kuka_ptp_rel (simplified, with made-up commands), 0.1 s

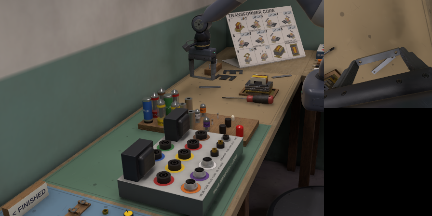R joints -3 52 73 0 54 -76, 590 33 873, 1 1 -100, 98 -19 1, 95. Torso joints 516. Base. Camera 28 1426 1329, 45 -81 -37, -89 -46 -7

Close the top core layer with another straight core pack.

PTP_REL {A1 1.30, A2 -3.27, A3 5.26, A4 -0.06, A5 -1.60, A6 -2.09}
GRIP(86.0)
